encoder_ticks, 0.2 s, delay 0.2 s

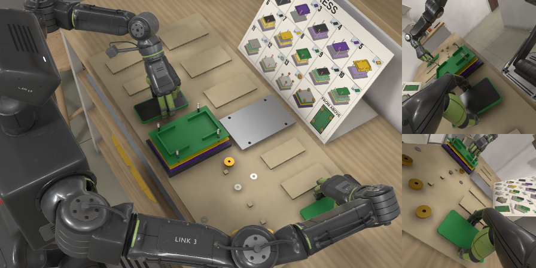R joints 74 39 -64 35 108 -88 -99, 588 -346 21, 10 0 -99, 0 100 0, 62, tips 15 9 125, 23 86 125, 6 86 125, -10 40 62, -21 40 56. L joints 57 55 -62 112 99 -70 -46, 389 154 25, 0 0 -100, 6 100 0, 62, tips 15 -10 125, 24 -86 125, 6 -86 125, -10 -40 63, -21 -39 57. Torso joints 336. Base. Camera 3 -709 1191, 30 50 -81, 85 -52 0
2892,2488,1315,2452,3277,1050,922,62,15,9,125,23,86,125,6,86,125,-10,40,62,-21,40,56,2691,2678,1347,3318,3170,1256,1525,62,15,-10,125,24,-86,125,6,-86,125,-10,-40,63,-21,-39,57,336,0,0,2048

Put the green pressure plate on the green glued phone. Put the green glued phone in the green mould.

2957,2518,1285,2508,3302,1017,986,47,16,35,121,23,73,124,6,72,123,-10,40,58,-21,40,53,2768,2676,1385,3337,3223,1188,1585,47,17,-39,120,22,-68,124,6,-70,123,-10,-40,59,-21,-39,54,336,0,0,2048
